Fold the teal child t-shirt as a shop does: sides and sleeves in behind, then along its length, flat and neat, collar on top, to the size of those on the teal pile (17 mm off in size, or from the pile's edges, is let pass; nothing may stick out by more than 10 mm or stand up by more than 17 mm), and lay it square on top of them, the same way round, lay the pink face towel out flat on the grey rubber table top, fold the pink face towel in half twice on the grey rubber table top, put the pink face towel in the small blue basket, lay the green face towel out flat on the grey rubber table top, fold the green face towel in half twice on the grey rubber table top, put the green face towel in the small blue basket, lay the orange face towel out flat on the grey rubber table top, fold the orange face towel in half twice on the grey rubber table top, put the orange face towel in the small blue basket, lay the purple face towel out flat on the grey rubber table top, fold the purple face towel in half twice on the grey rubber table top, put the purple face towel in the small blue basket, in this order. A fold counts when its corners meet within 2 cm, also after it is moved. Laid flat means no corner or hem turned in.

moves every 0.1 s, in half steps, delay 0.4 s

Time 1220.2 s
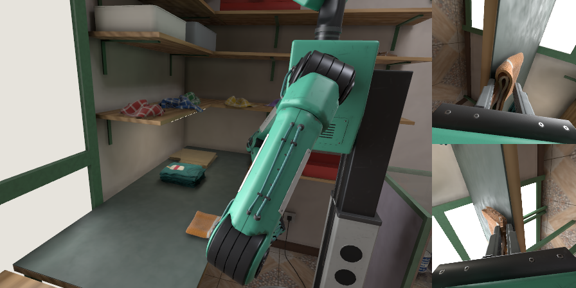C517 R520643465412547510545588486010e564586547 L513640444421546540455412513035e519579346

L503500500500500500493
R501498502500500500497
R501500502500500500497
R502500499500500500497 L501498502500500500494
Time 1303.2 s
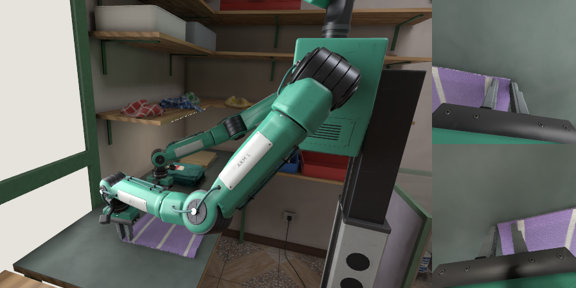C517 R449647493503599489595494469026e531560524 L431645435508599508404506529022e504581380

R515504496496500488494 L516504495496500485496
R515504496495500486500 L515504496495500486500
R515506496496500488495 L512504496497500490497
L510506497497500492500
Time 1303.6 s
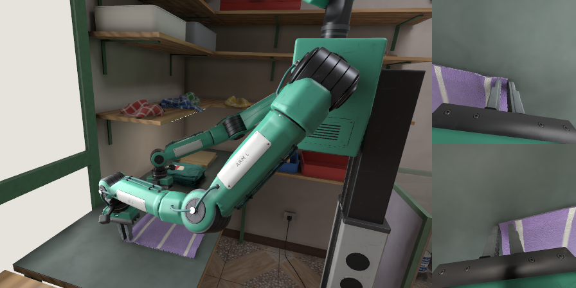C517 R450647493506599488595490469016e531559524 L431645435512599507405509529012e504581380

R513506497499500496497 L509506498498500497497
L509506498
R507506499500500500497
hold
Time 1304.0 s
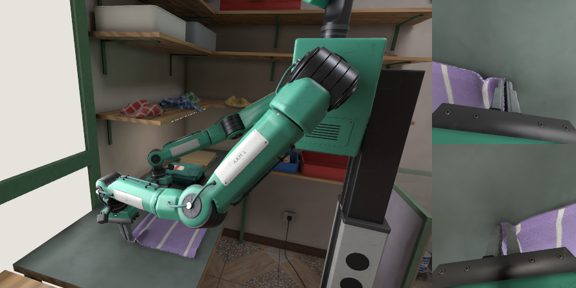C517 R451647493514598485593482469009e528557518 L433645435520598505406517529002e501579383

R504506499500500500500
hold
hold
R504506499500500500504 L509500498502500499510
